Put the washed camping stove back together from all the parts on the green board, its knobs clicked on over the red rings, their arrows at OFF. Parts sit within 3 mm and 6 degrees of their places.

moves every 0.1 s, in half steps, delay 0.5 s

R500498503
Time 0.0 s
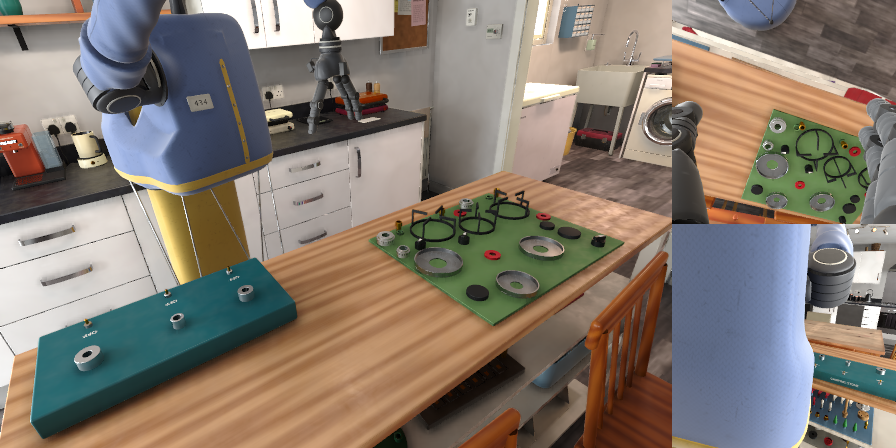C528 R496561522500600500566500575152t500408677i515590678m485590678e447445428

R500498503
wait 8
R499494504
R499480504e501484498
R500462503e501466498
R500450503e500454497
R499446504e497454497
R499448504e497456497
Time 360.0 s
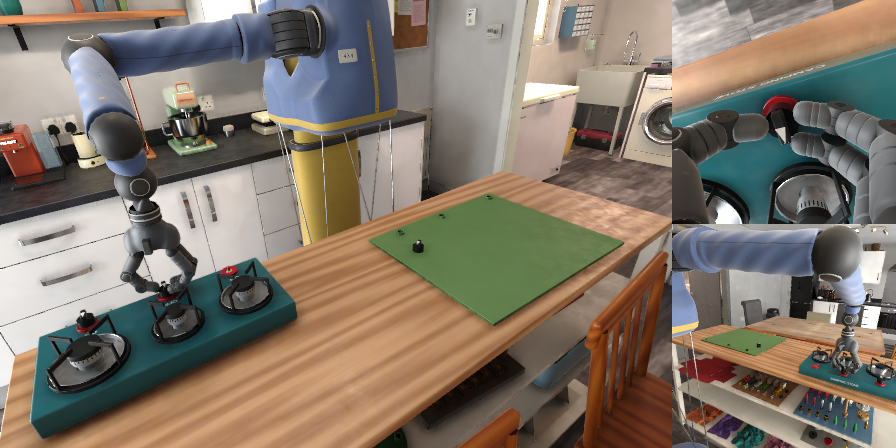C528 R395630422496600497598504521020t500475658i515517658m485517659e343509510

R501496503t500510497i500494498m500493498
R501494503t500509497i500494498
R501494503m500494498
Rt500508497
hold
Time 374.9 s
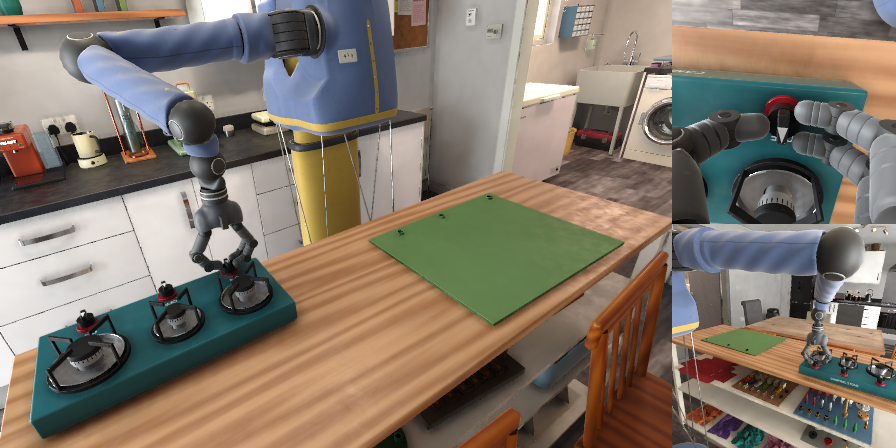C528 R426629443497600497583504555020t500476659i515518660m485519660e346508506

hold
R498514504t500513496i500490497m500490497
R498508504t500512497i500491498m500491498
R498502504t500510497i500492498m500492498
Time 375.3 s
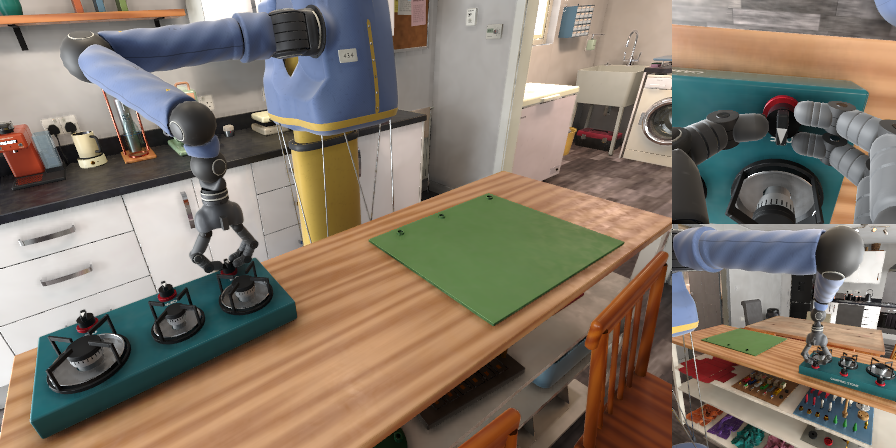C528 R426630443497600496583504555020t500475658i515518659m485518659e346508505

R500496504i500493498m500493498
R500494504
R500492504t500508496
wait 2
R500496504
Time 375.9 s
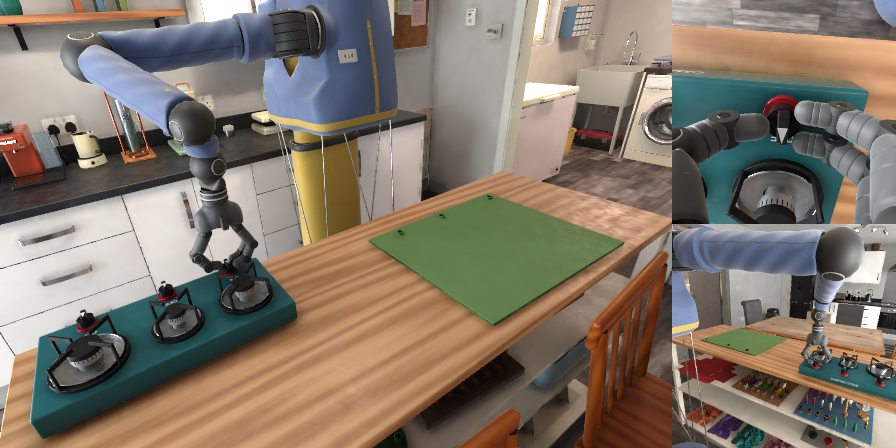C528 R426630442497600497583504555020t500476658i515518660m485519660e346509506

hold
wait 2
R500494504t500504498i500496498m500496498
Rt500501500i500499500m500499500
R500492504t500499500i500501500m500501500
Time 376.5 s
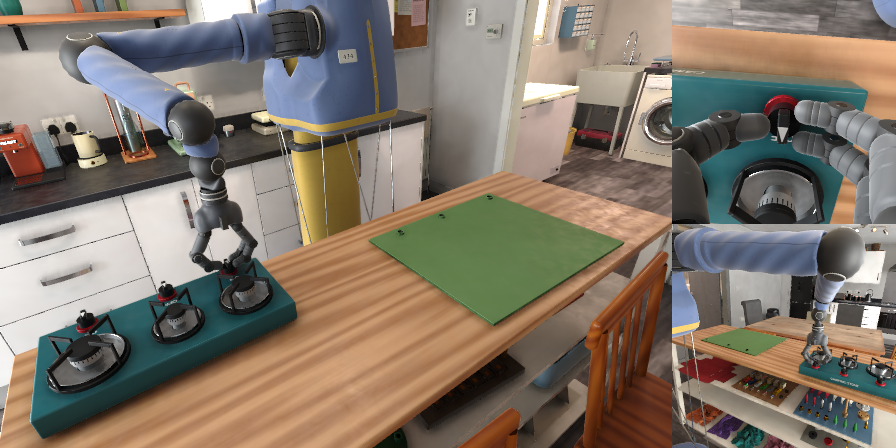C528 R426629442498600497583504555020t500476659i515518661m485519661e346509506

Rt500497500i500503500m500503500
Rt500495500i500505500m500504500
Rt500494500i500508500m500508499
Rt500498499m500506499
Ri500503499m500503499
Rt500502500
hold
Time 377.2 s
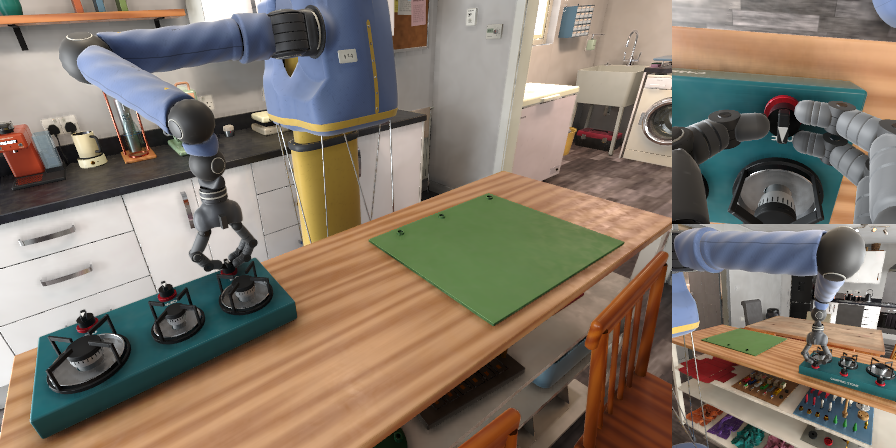C528 R426629443497600497583504555022t500475659i515519661m485520661e346508506

Rt500501500
R501494503
hold
hold
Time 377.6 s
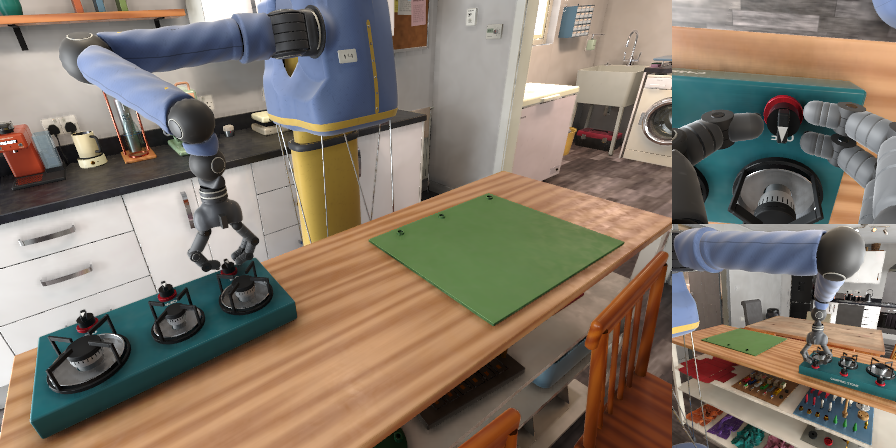C528 R426629443497600497583504555032t500471658i515526660m485526660e346508506

hold
R500480504t500493500i500507500m500507500
R502460505501500498500t500489505i500516510m500515510
R514436509504500497500t500486511i500514511m500513510
R529426518504500497500t500491509i500509508m500509508
R555438532504500497500
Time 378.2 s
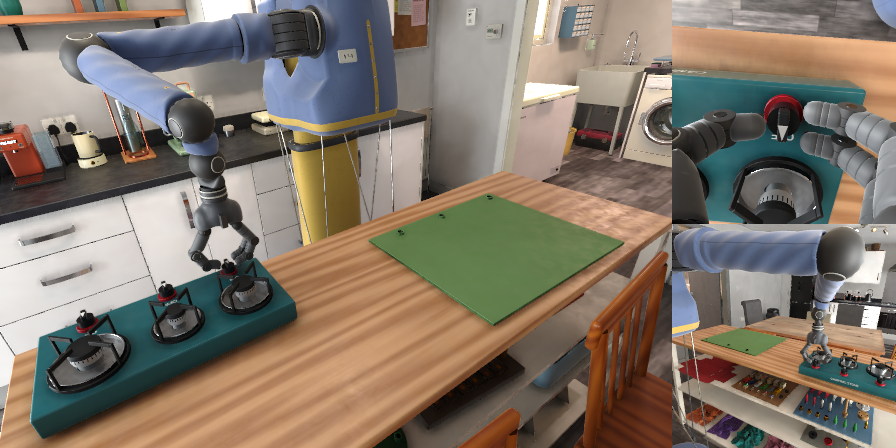C528 R426628443497600497583504555031t500472659i515526660m485526660e346508506

R577460547
R586476551
R581484549
R561488539503500499500
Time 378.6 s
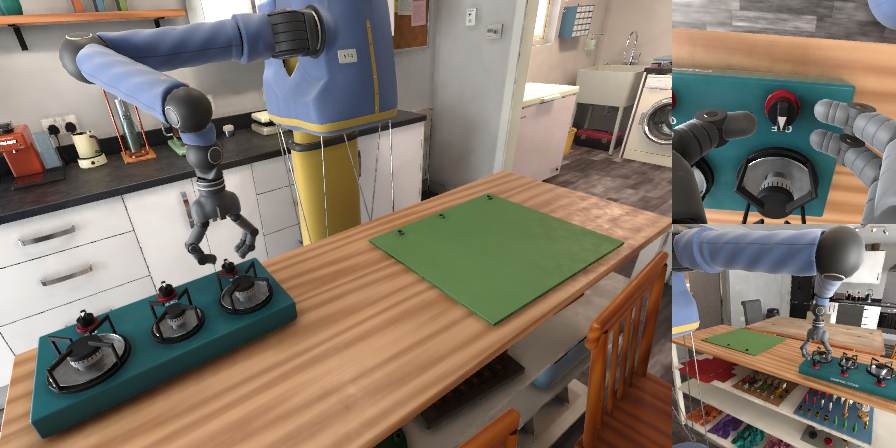C528 R426621444499600498583502555054t500462664i515539668m485539668e344508508

R542490528t500499500
R521492516
hold
hold
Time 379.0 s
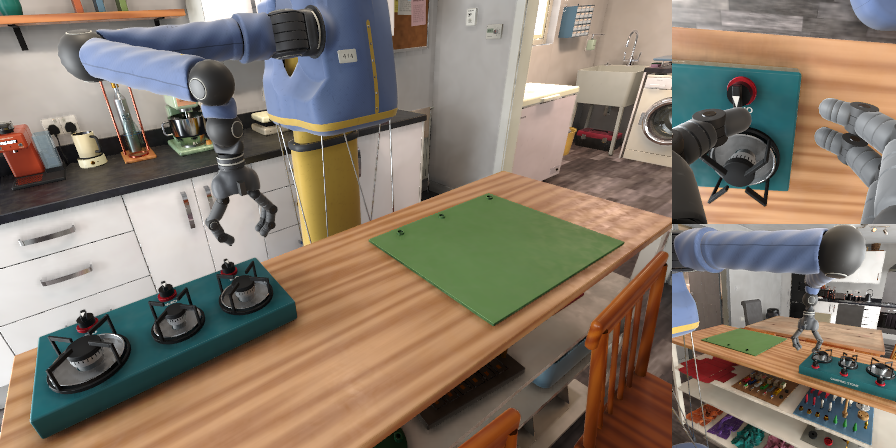C528 R441612452500600499583501556061t500458669i515541670m485542671e348507502

hold
hold
hold
hold
